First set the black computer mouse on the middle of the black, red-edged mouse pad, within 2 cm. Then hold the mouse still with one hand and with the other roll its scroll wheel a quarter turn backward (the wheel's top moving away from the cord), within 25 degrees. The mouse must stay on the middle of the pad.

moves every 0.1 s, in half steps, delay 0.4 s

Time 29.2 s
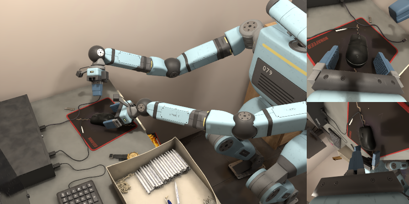C543 R443723505503569428530568567000e527733570 L457740489413547515517500599094e587704440

R500500500 L524474496
L511488499
L502498499
hold
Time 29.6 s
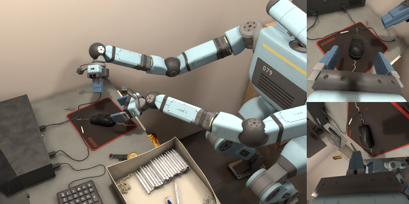C543 R443722506503569428530568567000e527733571 L466728487413547515517500599094e589697426

hold
hold
hold
hold
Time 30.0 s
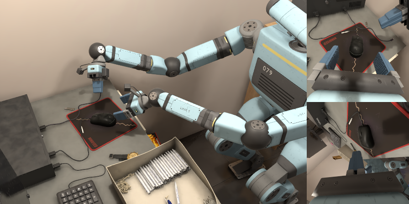C543 R443722506503569428530568567000e527733571 L467727487413548515517500599094e590696424

hold
hold
hold
hold
